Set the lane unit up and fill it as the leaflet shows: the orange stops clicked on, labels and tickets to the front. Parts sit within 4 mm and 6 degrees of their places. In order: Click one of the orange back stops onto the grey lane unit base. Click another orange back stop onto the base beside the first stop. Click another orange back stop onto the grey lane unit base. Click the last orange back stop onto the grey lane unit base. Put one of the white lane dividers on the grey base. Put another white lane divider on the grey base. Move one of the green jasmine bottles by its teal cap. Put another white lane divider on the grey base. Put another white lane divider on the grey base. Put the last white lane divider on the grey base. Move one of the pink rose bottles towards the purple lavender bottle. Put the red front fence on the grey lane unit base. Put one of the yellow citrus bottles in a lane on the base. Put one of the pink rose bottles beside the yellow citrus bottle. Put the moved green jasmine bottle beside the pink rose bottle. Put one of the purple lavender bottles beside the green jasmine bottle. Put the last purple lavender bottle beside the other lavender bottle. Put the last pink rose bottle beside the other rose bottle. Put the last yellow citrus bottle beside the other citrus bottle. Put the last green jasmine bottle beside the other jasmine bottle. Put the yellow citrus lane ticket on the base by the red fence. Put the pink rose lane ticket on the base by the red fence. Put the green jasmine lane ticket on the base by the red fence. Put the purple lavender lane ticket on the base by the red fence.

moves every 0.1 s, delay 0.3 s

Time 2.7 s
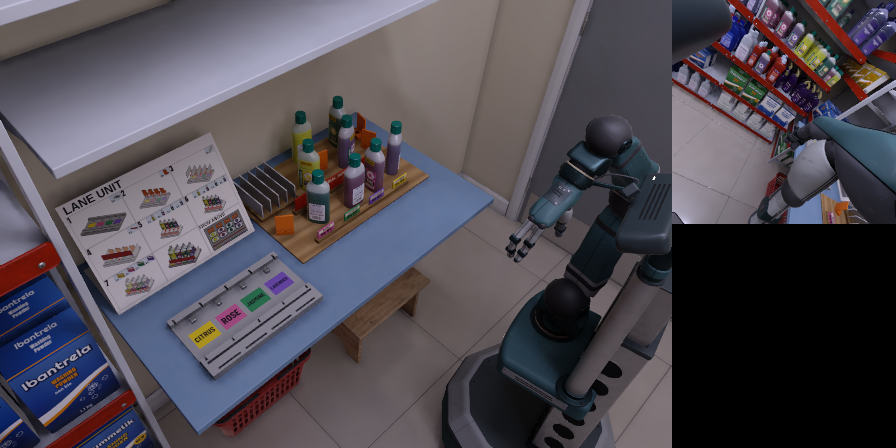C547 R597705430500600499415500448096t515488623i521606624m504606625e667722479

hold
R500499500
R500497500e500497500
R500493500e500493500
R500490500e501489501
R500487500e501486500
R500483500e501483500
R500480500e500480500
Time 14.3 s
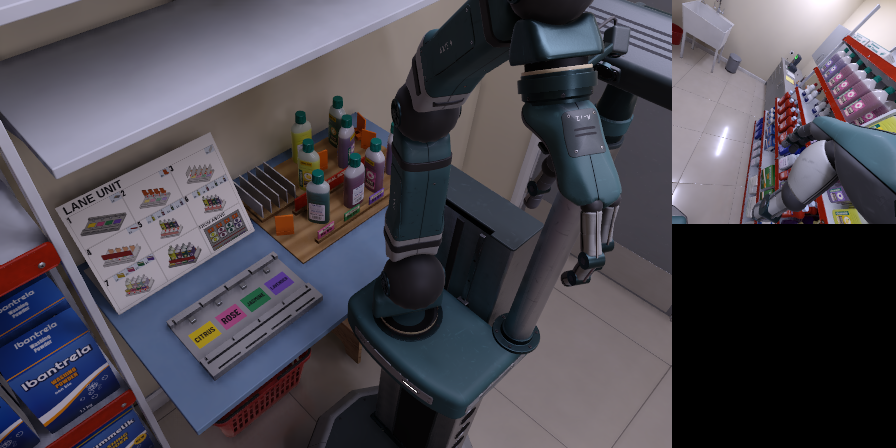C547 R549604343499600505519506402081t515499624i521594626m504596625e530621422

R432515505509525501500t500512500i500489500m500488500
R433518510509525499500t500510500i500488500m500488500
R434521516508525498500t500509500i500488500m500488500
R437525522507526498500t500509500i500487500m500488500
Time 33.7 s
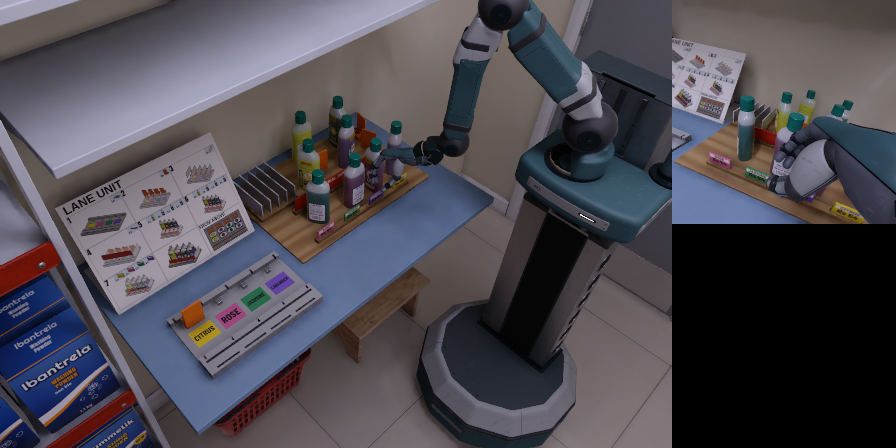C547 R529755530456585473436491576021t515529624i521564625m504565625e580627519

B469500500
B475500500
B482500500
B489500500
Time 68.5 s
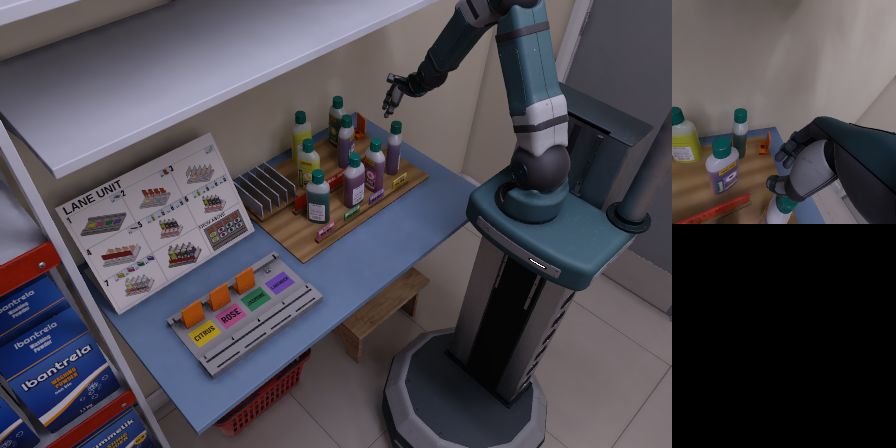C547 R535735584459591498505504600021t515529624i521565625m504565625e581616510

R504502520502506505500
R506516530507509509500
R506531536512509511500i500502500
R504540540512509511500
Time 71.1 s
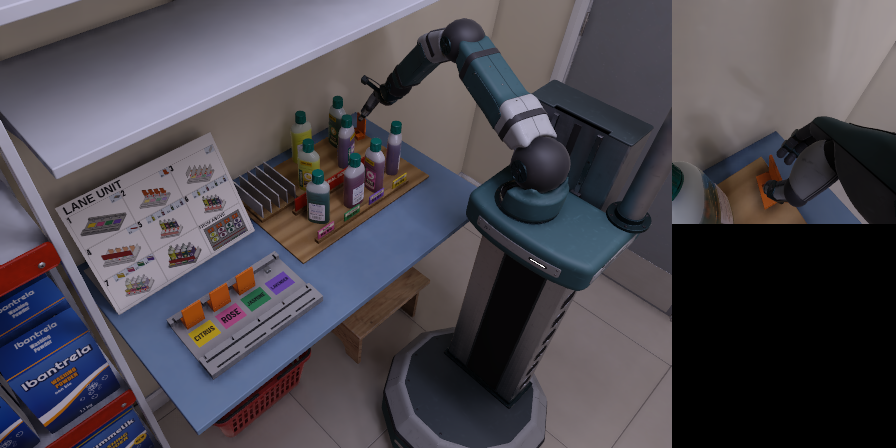C547 R520769627446584501528517594035t515522624i521572625m504572625e569659542

R501500500
hold
hold
hold
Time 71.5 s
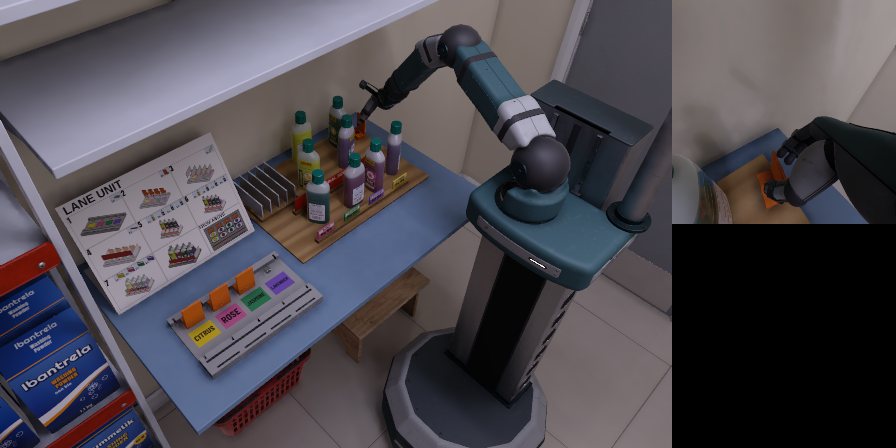C547 R519773627446584500528517594035t515522624i521572625m504572625e568662542

Rt500505500i500495500m500496500
hold
Ri500495500m500496500
Rt500504500i500495500m500496500
Ri500495500m500496500
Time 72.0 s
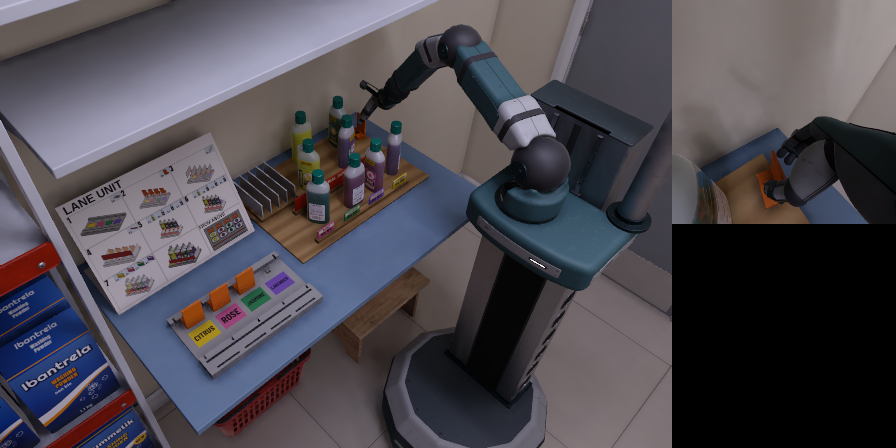C547 R520773627446584500528517594034t515522624i521571625m504571625e568662542

Rt500503500i500495500m500496500
Rt500503500i500495500m500496500
Rt500503500i500495500m500496500
Rt500503500i500495500m500496500
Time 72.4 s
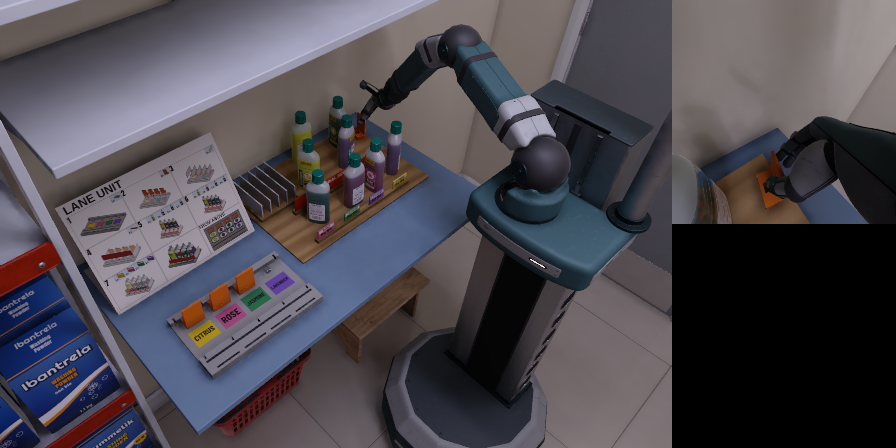C547 R520773627446584500528517594022t515528624i521565625m504566625e568662542

Rt500504500i500494500m500495500
Rt500504500i500494500m500495500
Rt500504500i500494499m500495500
Rt500499500i500499499m500495500
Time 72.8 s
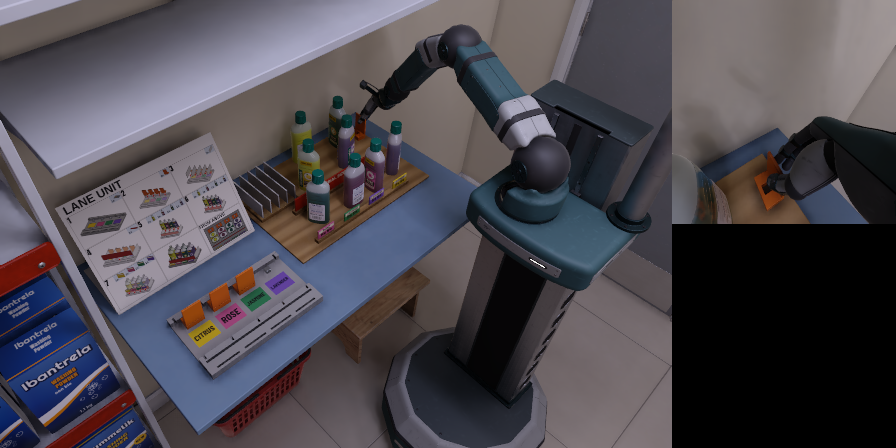C547 R520773627446584500528517594014t515531624i521559626m504561625e568662542

Rm500495500
Rt500501500i500501500m500497500
Rt501517494i499489496m501496497
Rt504533485i498478490m501492494
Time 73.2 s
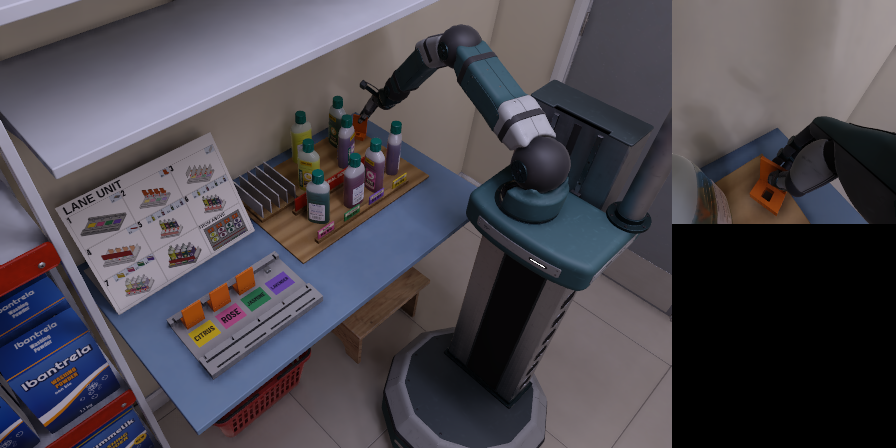C547 R520773627446584500528517594005t515534624i521553625m504555625e568662542

Rt500504499i500498499m500498499
Rt502518493i499490495m500492497
Rt505532484i498480489m501487494
Rt506539477i498475485m501484491
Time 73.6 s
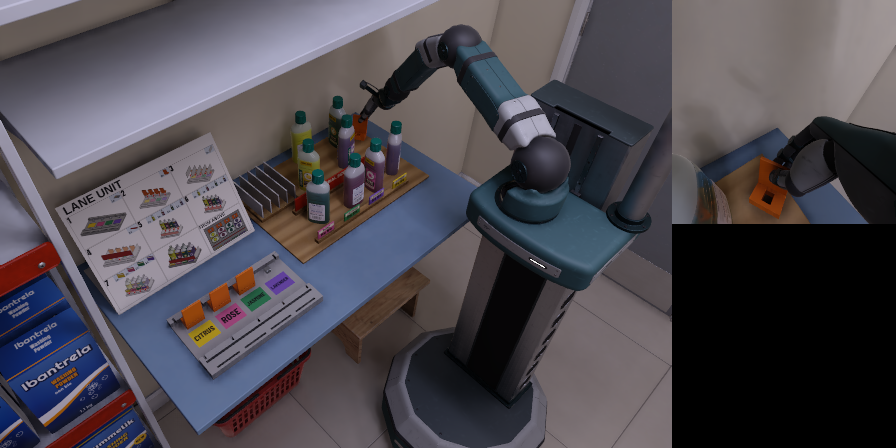C547 R520773627446584500528517594000t515537623i521552624m505552624e568662542

hold
Ri498475485
Rt505538478
hold
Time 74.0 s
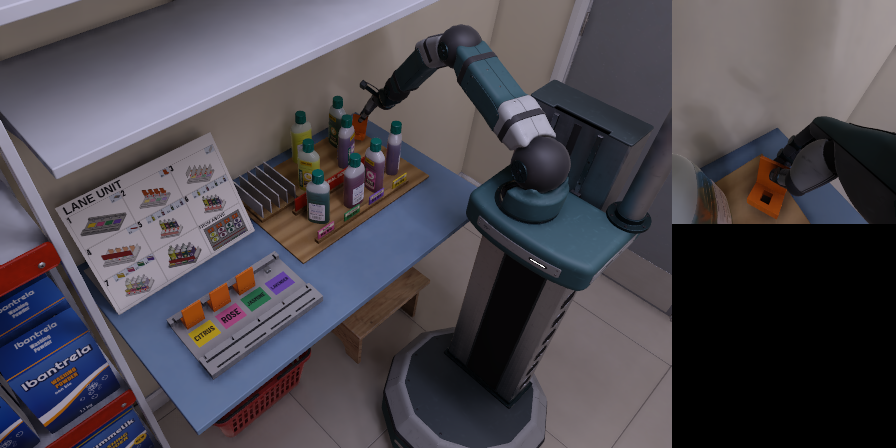C547 R520773627446584500528517594000t516538623i521552624m508552625e568662542

hold
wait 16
R500495500
R500488500
R500479500
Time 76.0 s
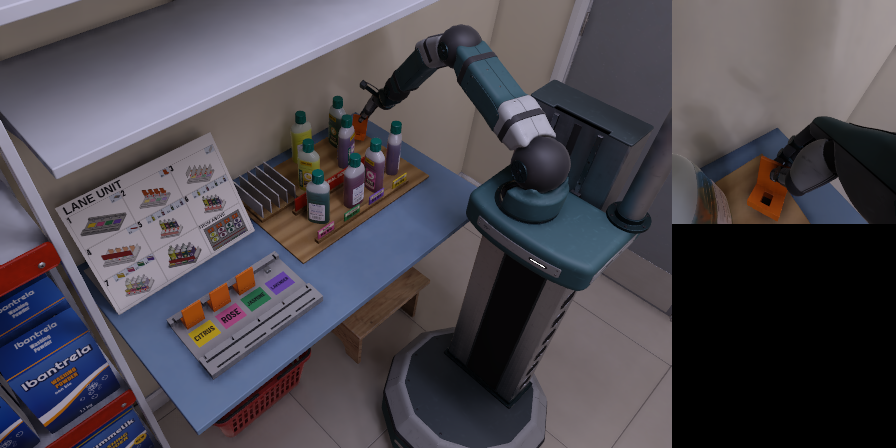C547 R520773627446584500528517594000t516538623i521552624m505552625e568662542

R500472500
R507468495504494496500
R519469486513485490500
R529471477520476483500
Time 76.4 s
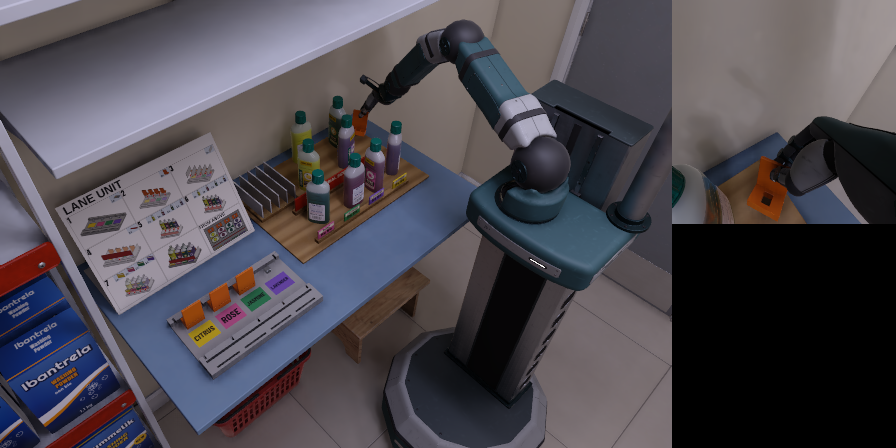C547 R520767627446584500528517594000t516538623i521552624m505552625e569659542

R533472470523472477500
R533474467523471473500
R531477464522471471500
R529479462521472470500
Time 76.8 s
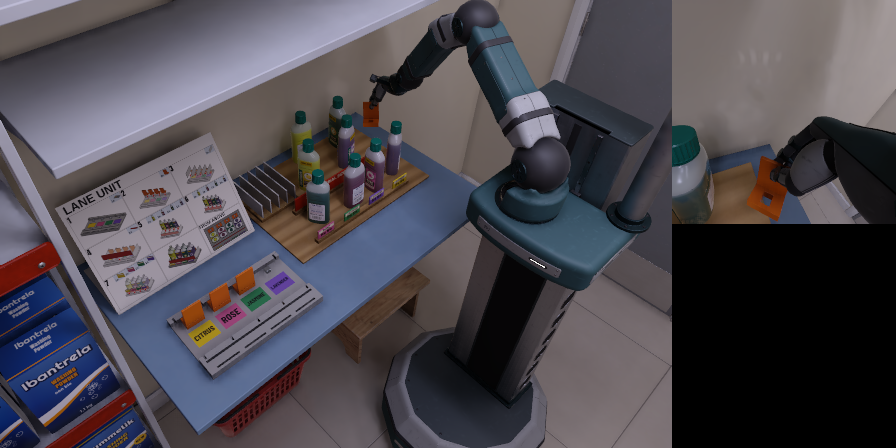C547 R529755621461592507505494600000t516538623i521552624m505552625e573645536

R526481459520472468500
R522484456518472467500
R518487453515471466500
R513490451512471466500
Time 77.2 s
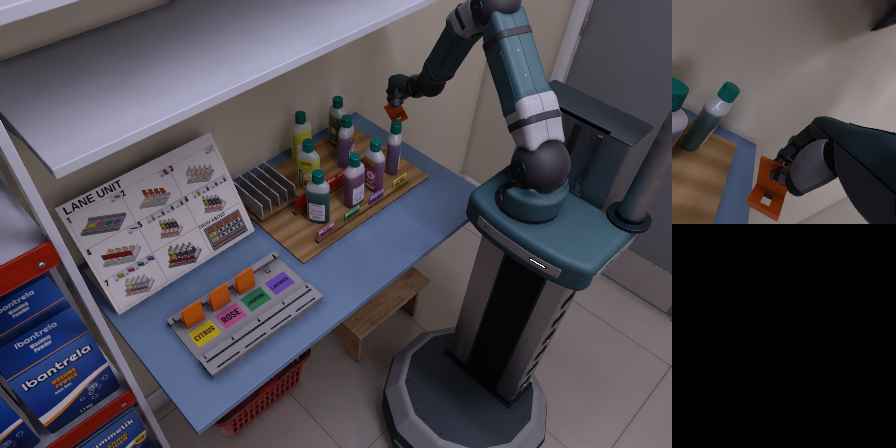C547 R543745607493596529459471587000t516538623i521552624m505552625e578630527

R509492448509469466500
R502496445505468466500t506537478m501484490
R496499443501466467500
R490502442497465469500
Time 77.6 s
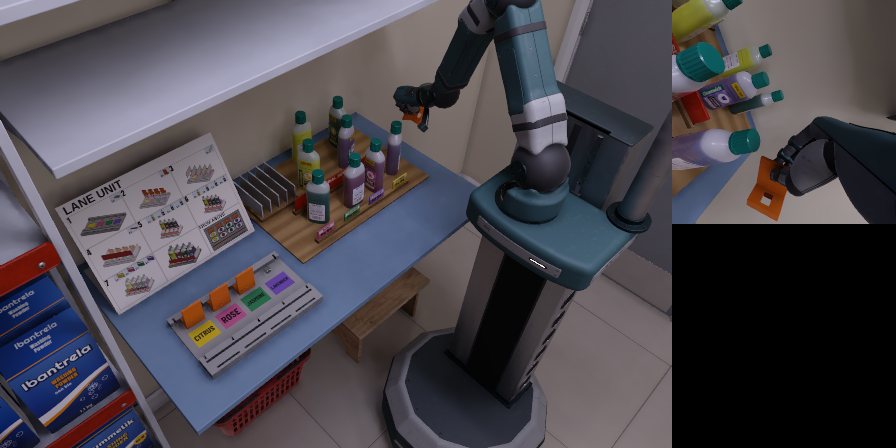C547 R551739589520583551418486555000t516538623i521552624m505552625e581619515

R486504443493464470500
R482506444491463471500m502485491
R479508446489463473500
R476510447487463474500
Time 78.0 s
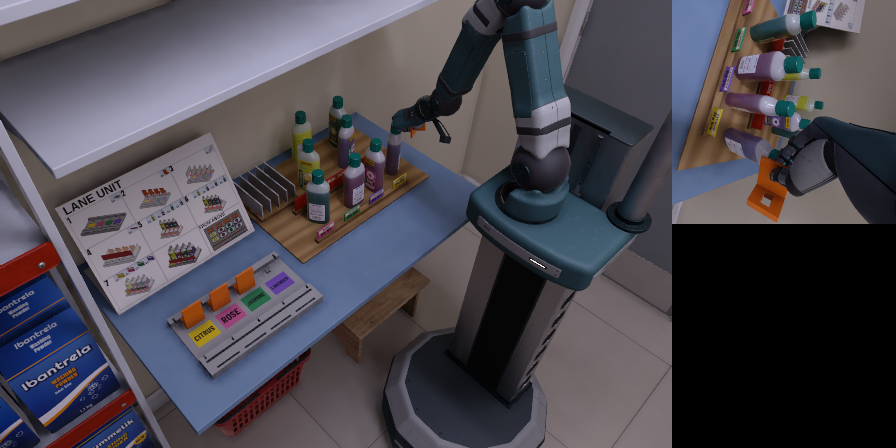C547 R550738566527571565404527510000t516538623i521552624m503551624e582611502

R474510449485463474500
R472511452484464474500
R471512454483464474500
R471514457482464474500
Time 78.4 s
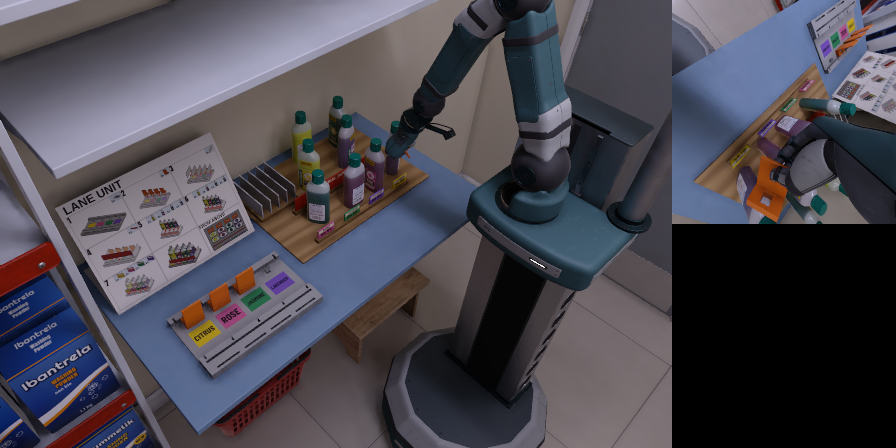C547 R542742545519572567430558458000t516538623i521552624m504551624e579609493

R472515461481465473500
R473516466480467472500
R475517471479469472500
R476519475477470471500
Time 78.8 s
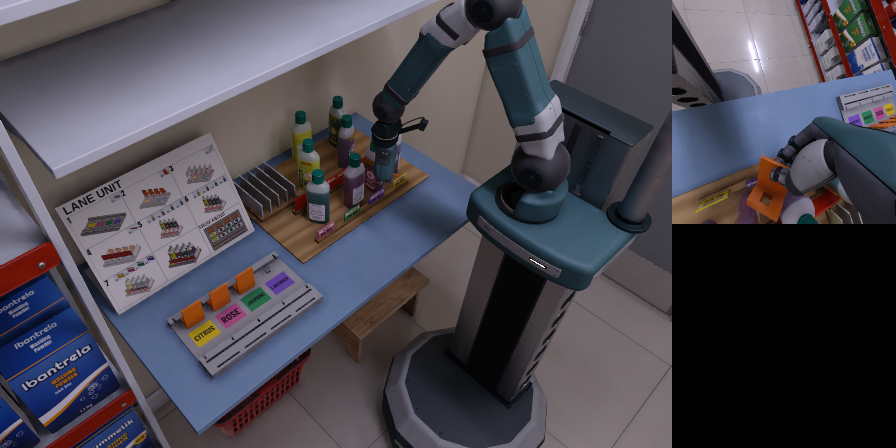C547 R531747526515580558484559421000t516538623i521552624m504551624e567613493

R477521478476472471500
R479521480476476472500
R483519481478481475500
R489514485485487482500
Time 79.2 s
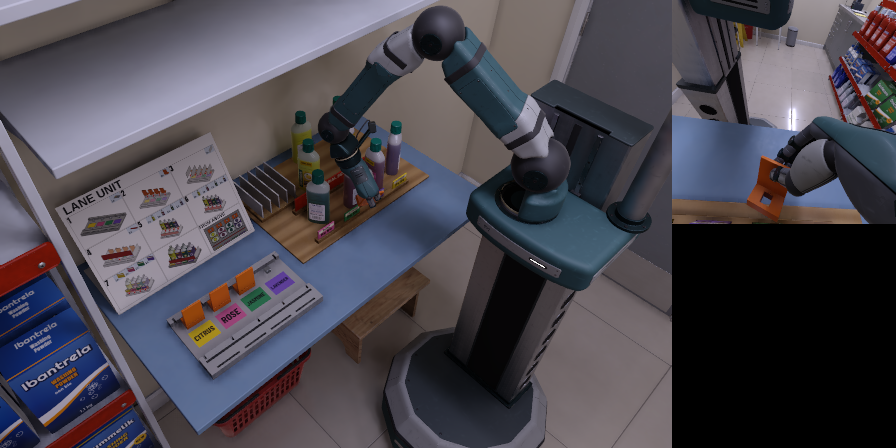C547 R521754513527588540541527413000t516538623i521552624m504551624e545629494

R495507492493494491500t505537479
hold
hold
hold
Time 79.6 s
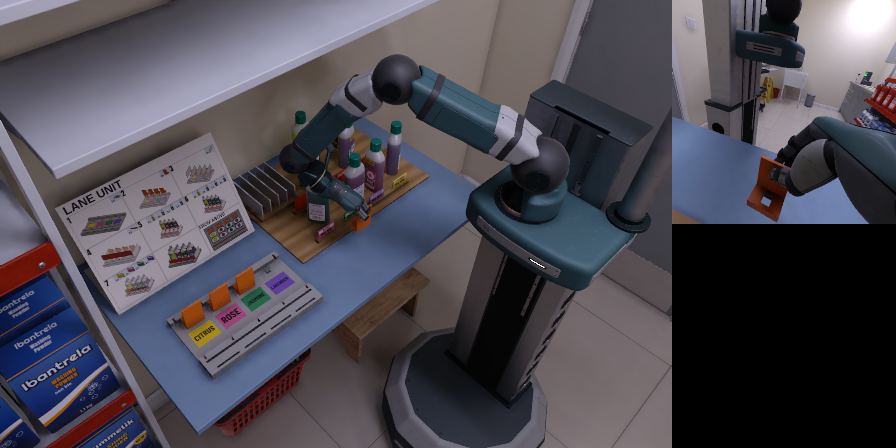C547 R515761506546585526564488424000t516538623i521552624m504551624e528654494

hold
hold
hold
B504500500
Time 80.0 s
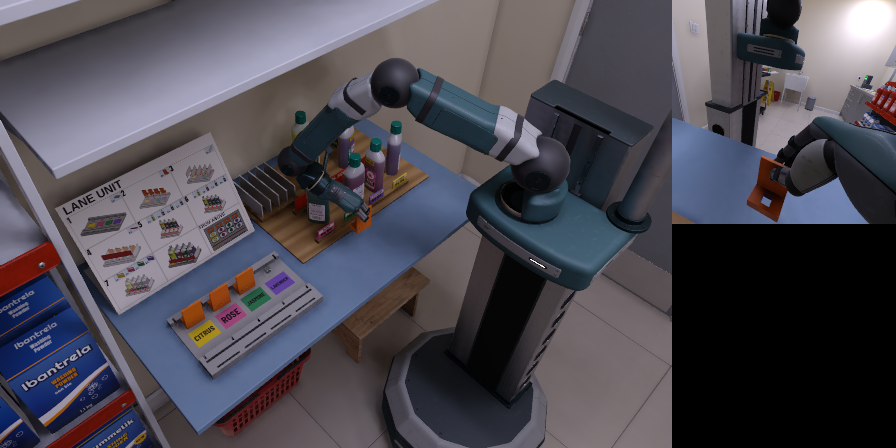C547 R516761506546585525564488424000t516538623i521552624m504551624e527656493

B514500500
B528500500
B543500500
B554500500
B561500500
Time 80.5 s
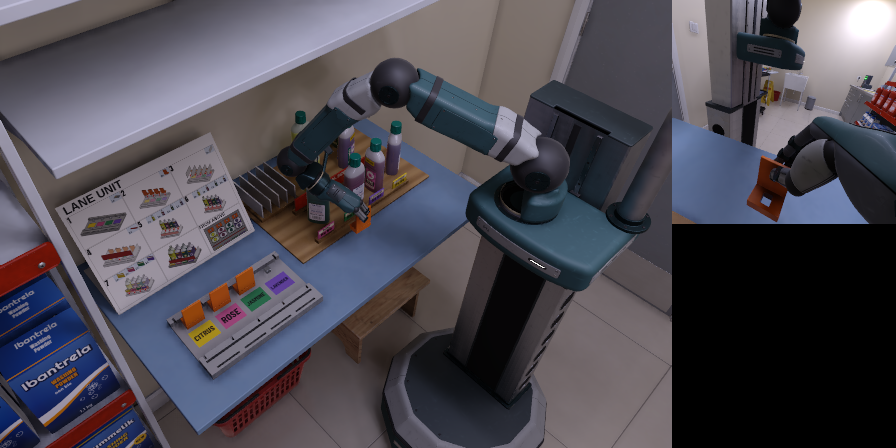C547 R515761505546585525564488424000t516538623i521552624m504551624e525655492

B562500500
B560500500
B553500500
B542500500
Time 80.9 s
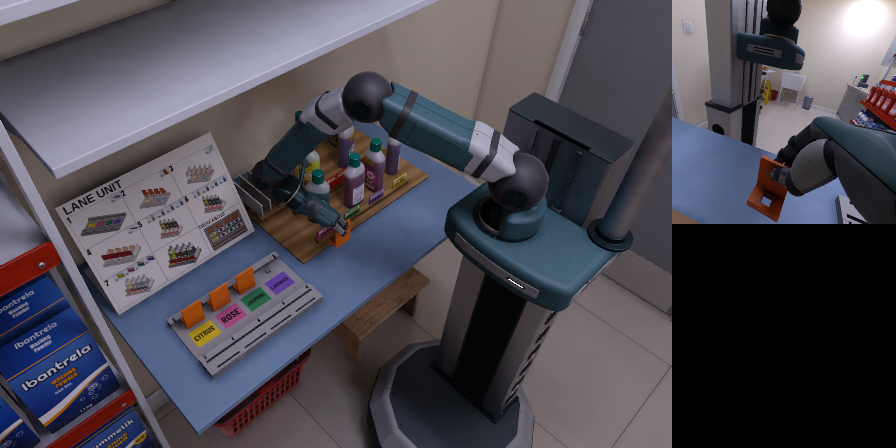C547 R499761491546585525564488424000t516538623i521552624m504551624e510655478

B528500500
B513500500
hold
hold
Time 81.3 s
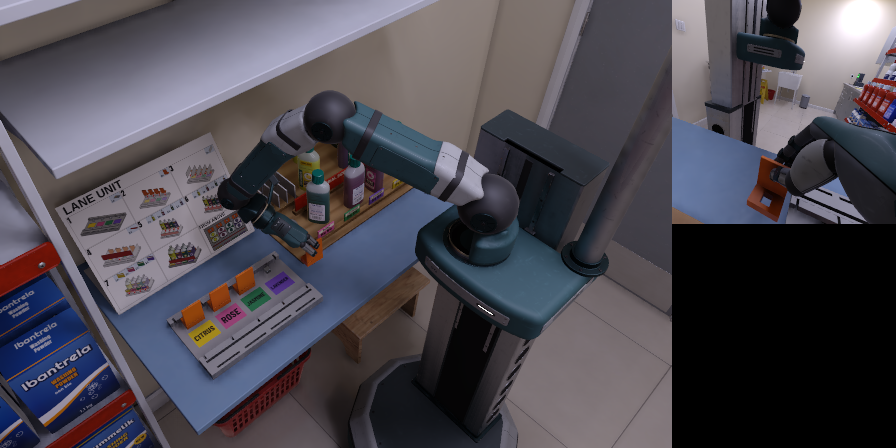C547 R482761476547585526564488424000t516538623i521552624m504551624e493656463

hold
hold
R492493498501499501500
R483487498502499501500
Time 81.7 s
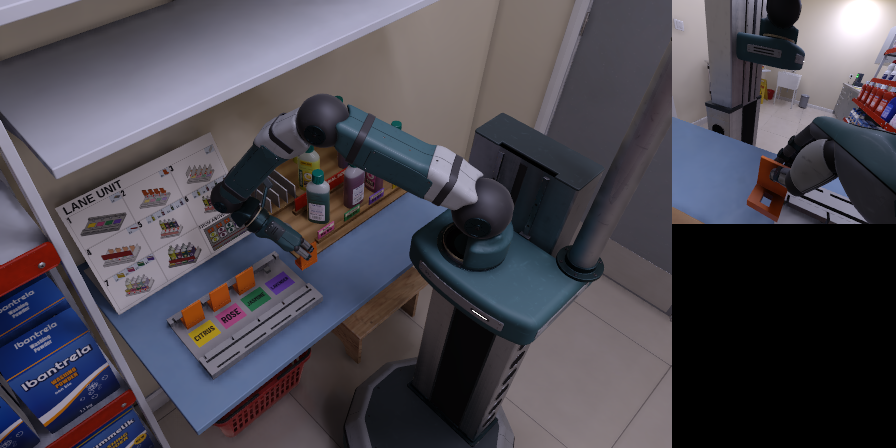C547 R480761474546585525564488424000t516538623i521552624m504551624e491656461

R465494498504499498500
R451506499504500496500
R450518502502498499500
R459523504499497503500
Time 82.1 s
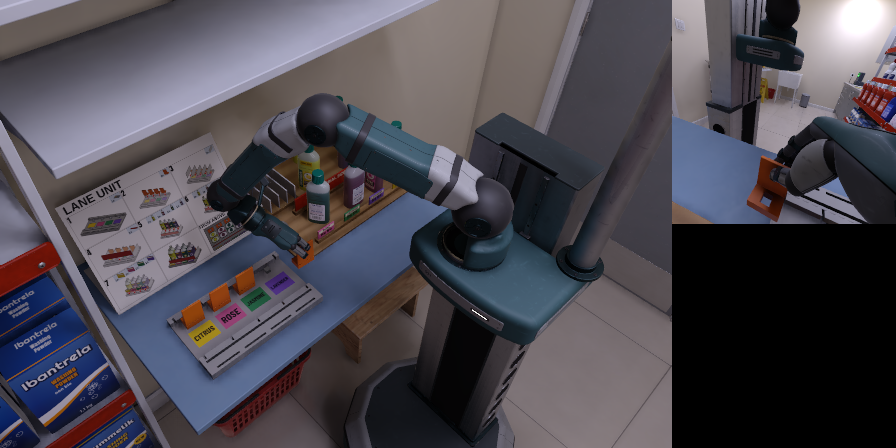C547 R477758474545585527565489424000t516538623i521552624m504551624e491655460

R475522503498497505500
R486518501498497504500t504537479m501484490
R493511500
hold
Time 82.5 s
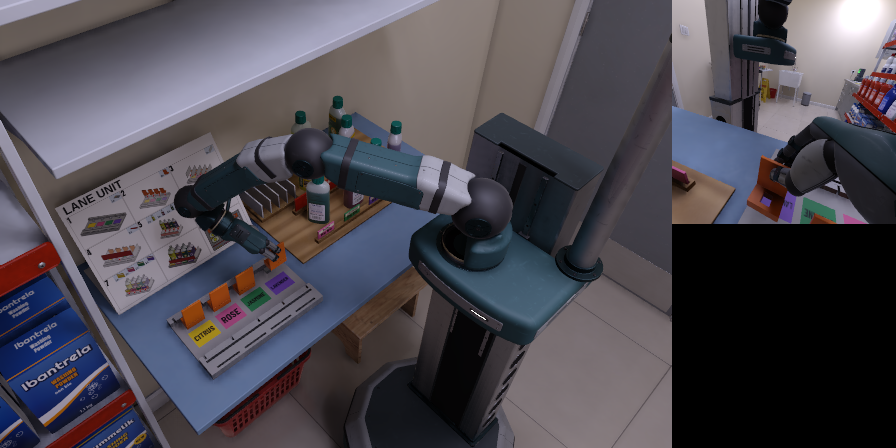C547 R458763475546584530566490425000t516538623i521552624m504551624e485675458

hold
hold
hold
hold
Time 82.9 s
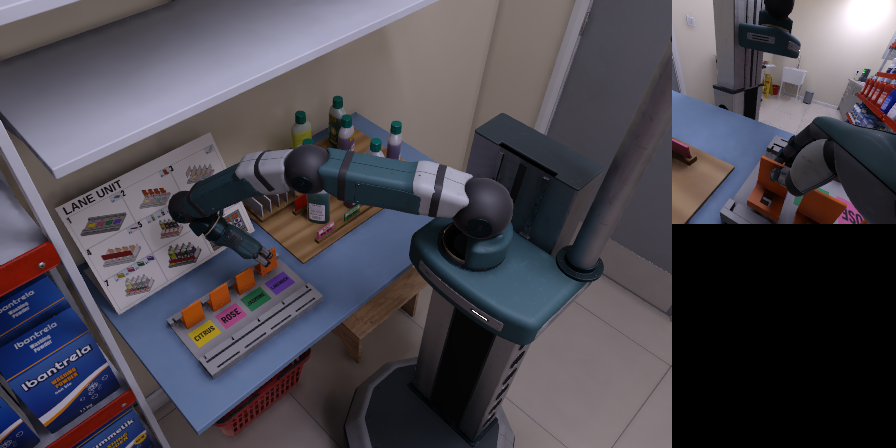C547 R454769475543586529568491427000t515538623i521552624m504551624e484682458

hold
R502502501
R502504503499500500500
R502505503
R501505501
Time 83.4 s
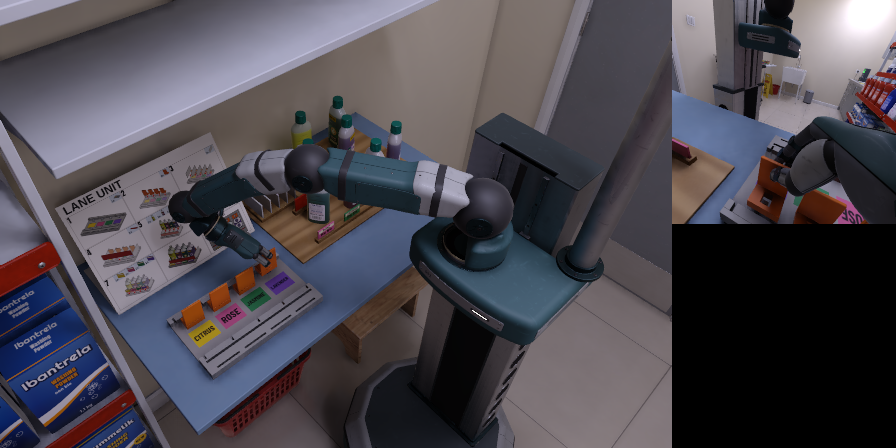C547 R454768475542586529568491427000t515538623i521552624m504551624e484682458

R500506500
R500506499
hold
hold
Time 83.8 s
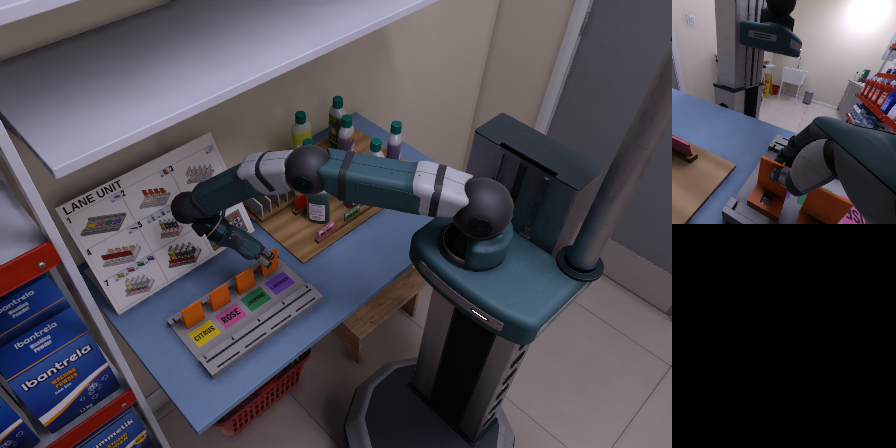C547 R455771476543586529568490427000t515538623i521552624m504551624e484683459

hold
R500505500
R500511500
R500512500
R500514501t506538477m501486492
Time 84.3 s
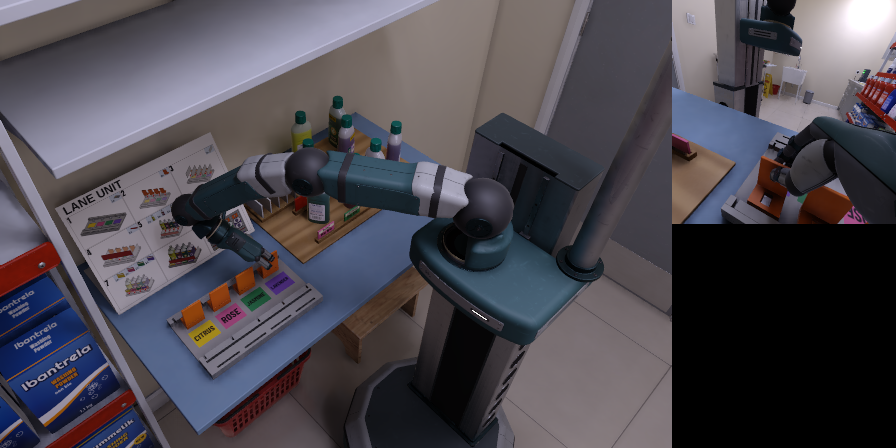C547 R455772476543586529568490427000t515538623i521552624m504551624e484685459

R500514501
R501512501
R501507501
R501501501
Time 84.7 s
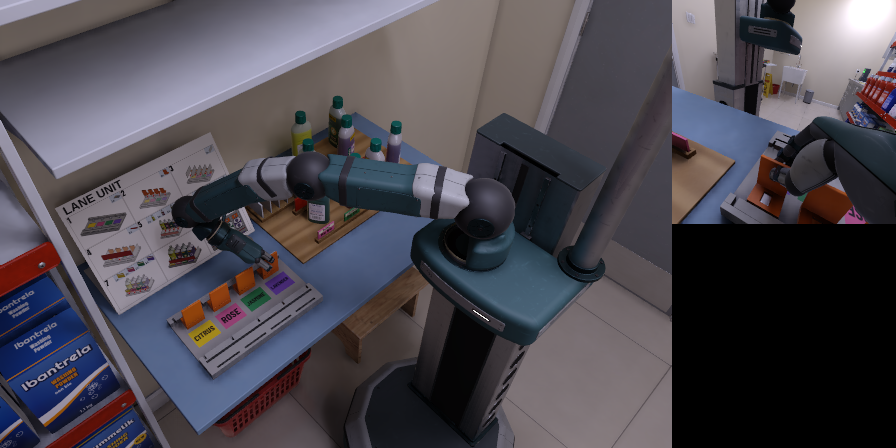C547 R455773476542586529568491427000t517539623i521552624m504551624e484688459

R501499501
R501498501
R501498500
hold
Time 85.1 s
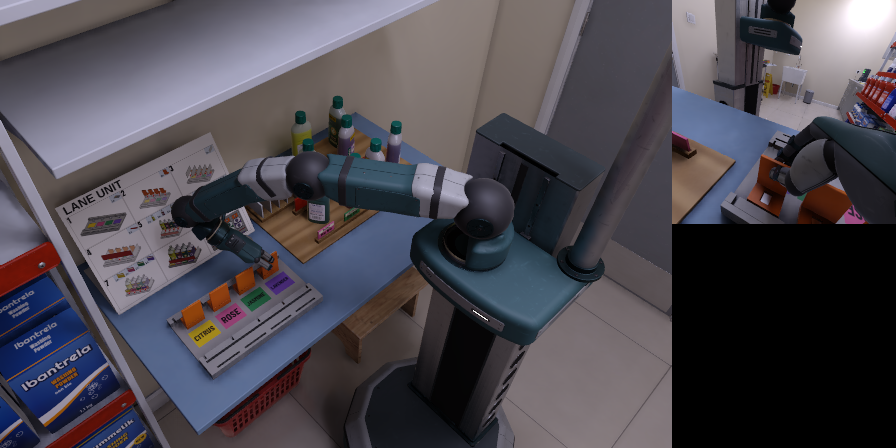C547 R455773476542586529568490428000t517539623i521552624m505552624e484687459

hold
hold
hold
R501499500t502521491i499486494m500492496
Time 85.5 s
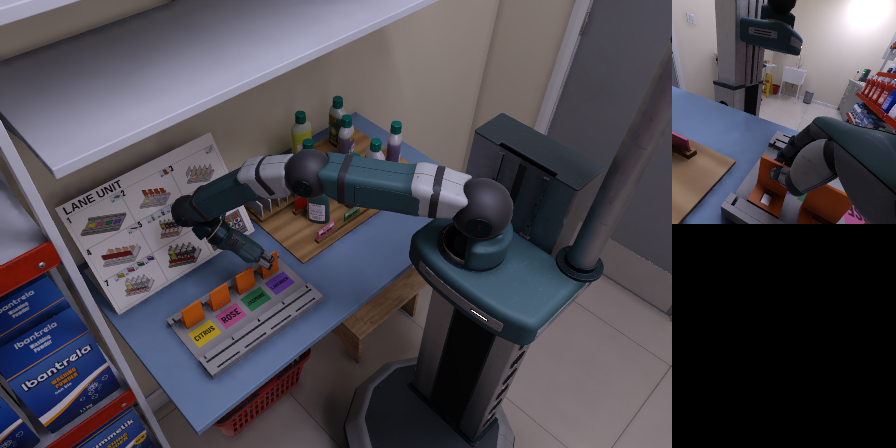C547 R455773476542586529568490428000t516539623i521552624m505552625e484686459

R501500500t500499500i500499500m500499500
Rt500498500i500502500m500502500
Rt500496500i500504500m500504500
Rt500492500i500510500m500512500
R500498500t500491501i500511500m499512500
R500488500t500495501i500508500m499508500
R498476500502501502500i500503501
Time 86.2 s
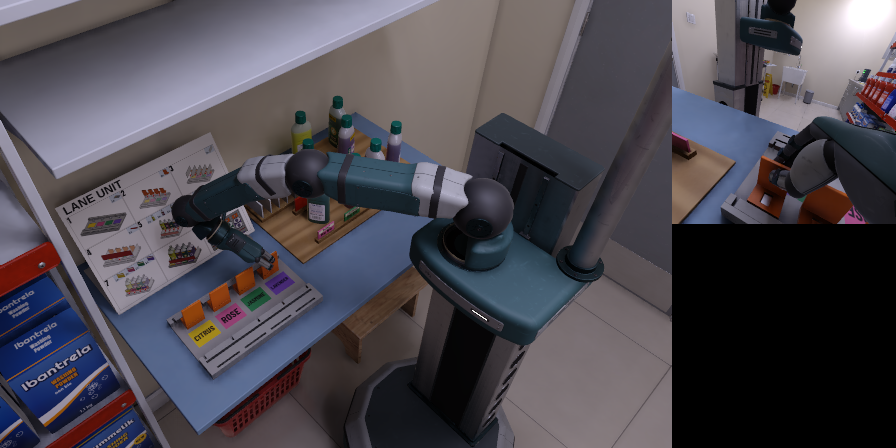C547 R455773476542586529568490427004t516535623i521554625m506554625e484686459

R488469498511506511500
R477468496521512520500
R468472495525518528500
R463479496523522531500
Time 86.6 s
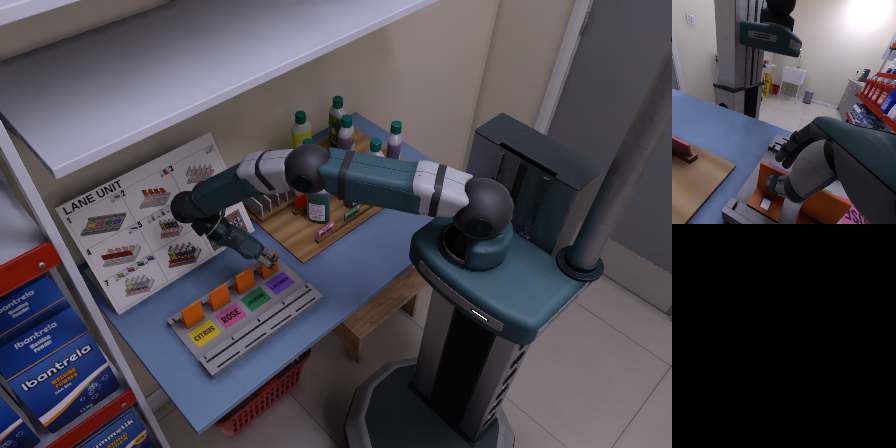C547 R454768476542586529568492427021t516528624i521565625m505565625e484681459

R459485498520523533500
R456489501516524535500
R454493503512524537500
R453497504509525538500
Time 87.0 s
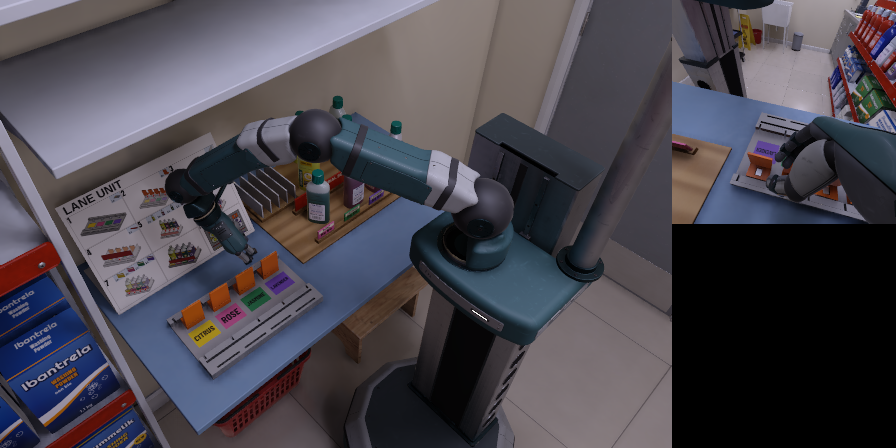C547 R442757474521585549544537418021t516529624i521564626m505565625e488657454

R453500504505525538500
R454501503502524539500
R455502503499522540500
R458502503496521540500
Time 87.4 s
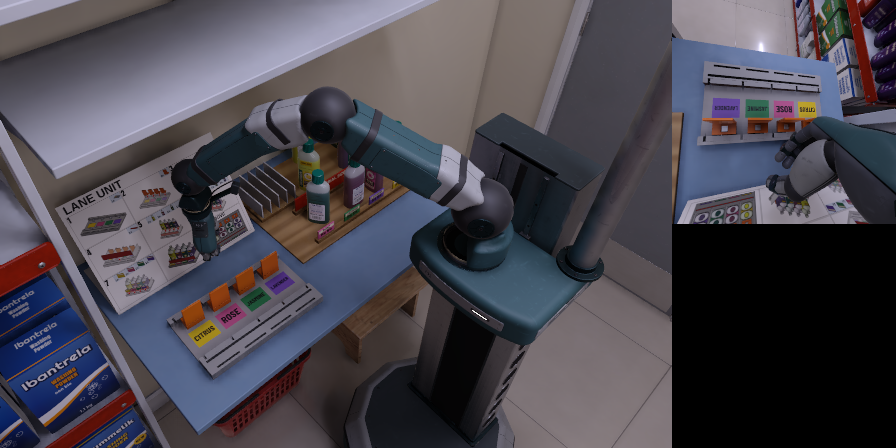C547 R422754476499579561489561421021t516529624i521564626m505565625e494645451

R462502502494518536500
R468502502493513530500
R480502500496507519500
hold
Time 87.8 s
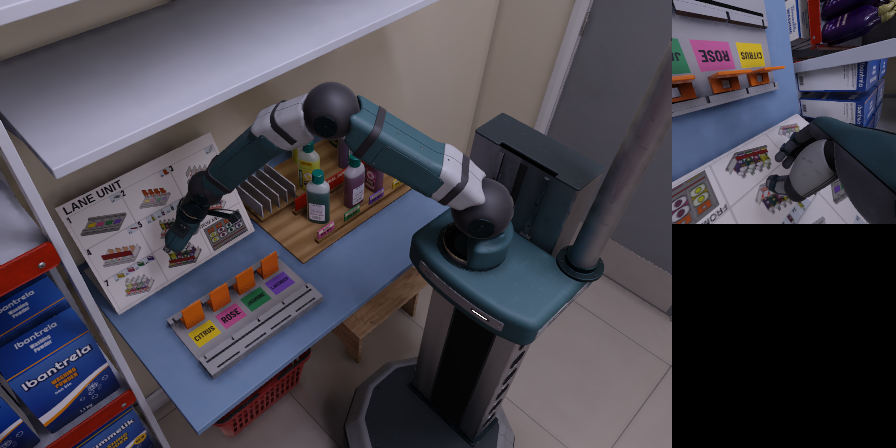C547 R403754478478573564435538434021t516529624i521564626m505565625e495643451

hold
hold
hold
hold
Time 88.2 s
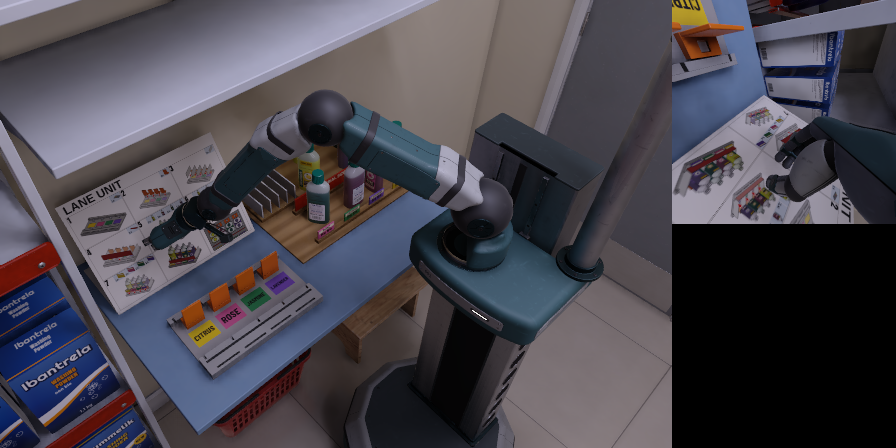C547 R394754478465569563420513442021t516529624i521564626m505565625e492647451

R500500501
R500501501
hold
hold
hold
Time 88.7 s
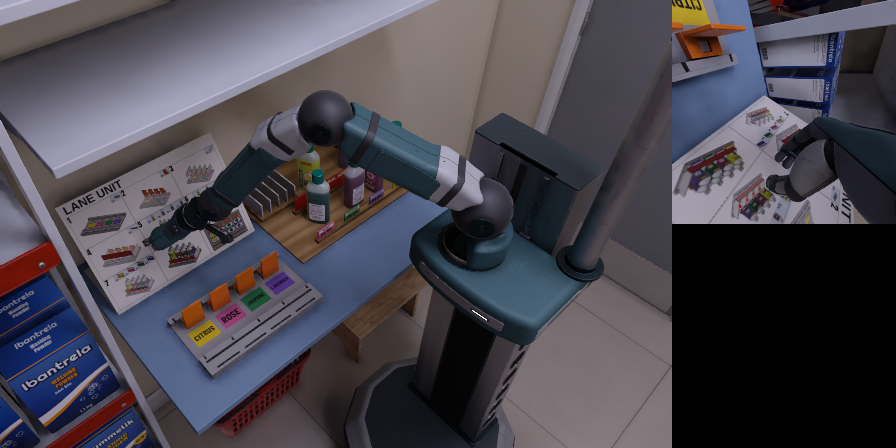C547 R394754478465569564420513442021t516529624i521564626m505565625e492647451

B499500500
B493500500
B483500501
B470500501
B458500502
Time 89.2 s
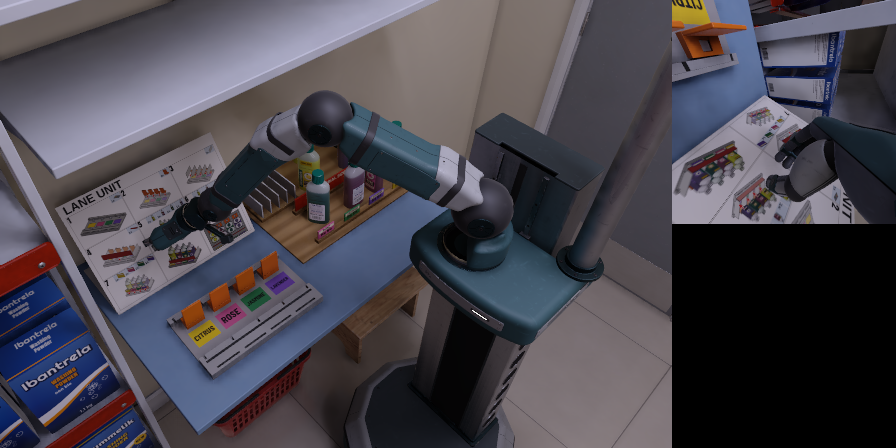C547 R394754478465569564420513442021t516529624i521564626m505565625e492647451

B447500502
B440500502
B435500502
B433500503
